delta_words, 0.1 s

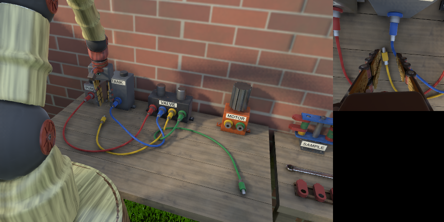R -250 588 982, 2 100 7, 98 0 -18, 36. Base. Camera 693, 2 54 84, 100 -4 0

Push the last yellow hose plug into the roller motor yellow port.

R left 10 down 8 near 13 tipnear 1 ccw 5 B500500500
